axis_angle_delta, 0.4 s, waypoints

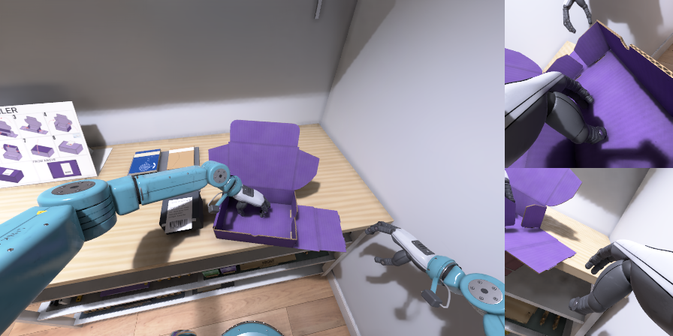R 361 -369 831, 29 34 -89, 94 4 32, 62, tips 15 8 124, 21 85 125, 4 85 125. L 477 0 818, 1 0 -100, -3 100 0, 50, tips 15 -14 124, 21 -79 125, 4 -79 125. Base. Head 0 46. Camera 138 0 1396, 70 0 -72, 0 -100 0

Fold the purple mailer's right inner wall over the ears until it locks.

right position: -3.0 2.5 -0.4; rotation: 0.80 -0.16 0.58 8.5; gripper: 6.2; thumb: 0.0 0.0 0.0; index: 0.0 0.0 0.0; middle: 0.0 0.0 0.0
left position: 0.0 0.0 -0.1; rotation: -0.99 -0.02 -0.17 0.1; gripper: 5.0; thumb: 0.0 0.0 -0.1; index: 0.0 0.0 0.0; middle: 0.1 -0.1 0.0
